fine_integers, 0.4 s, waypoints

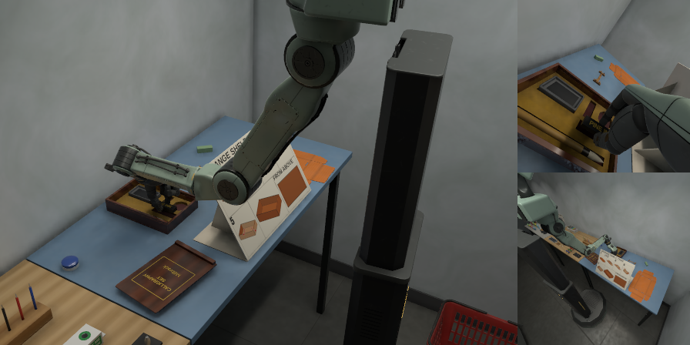R 586 -189 55, -6 -4 -100, -19 -98 5, 8, tips 19 37 149, 21 73 150, 8 54 76, -13 52 67. Base. Camera -181 1058 1093, 29 -79 -54, -94 -35 2
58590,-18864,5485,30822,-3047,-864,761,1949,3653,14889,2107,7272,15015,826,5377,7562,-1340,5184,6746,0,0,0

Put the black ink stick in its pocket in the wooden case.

58541,-18837,4323,30907,-3052,-1150,0,2051,4600,14674,2247,6388,14812,821,5292,7615,-1339,5193,6749,8,0,3
